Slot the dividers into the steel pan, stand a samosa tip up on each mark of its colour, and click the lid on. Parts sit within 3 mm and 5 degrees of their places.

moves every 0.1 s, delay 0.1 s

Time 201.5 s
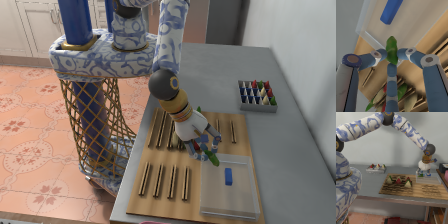C536 R532634387548588499413548512020t500482647i516509647m484509647e505533454

R510498500502499519500
R510499499502500519500
R510500499502500519500
R509500500502499518500
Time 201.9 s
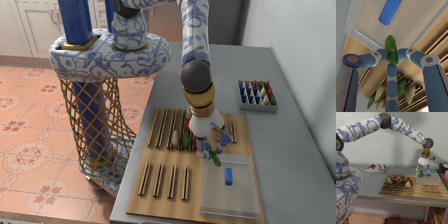C536 R535634387522598502403522512020t500482647i516509647m484509647e515537459

R508500500501499516500
R506500500501500512500
R504500500500500507500
hold
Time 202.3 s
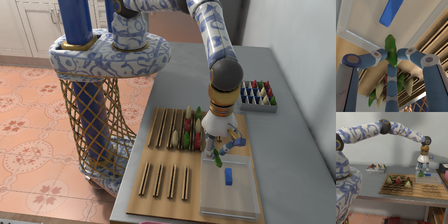C536 R537634387501600504401501512020t500482647i516509647m484509647e520546460

hold
hold
hold
R503500500t500497500i502502500m498501500
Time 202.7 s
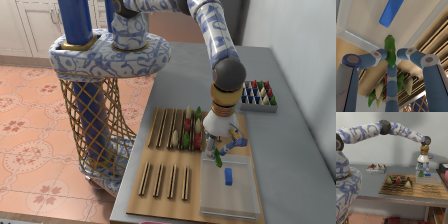C536 R538634386500600503401500511020t500482647i516509647m484509647e521547460

R505499500500499500500
R506499500500496500500
R505498500500493500500
R503498499500488499500
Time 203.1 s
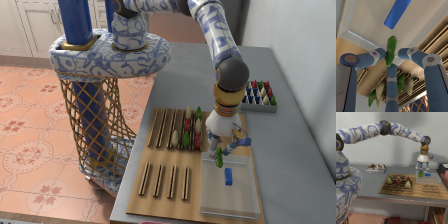C536 R540634386500600503400500508025t500479647i518511647m482510647e521548460

R500498499499484499500
R499498500499482500500
R500498501499482500500
R500499500499482500500
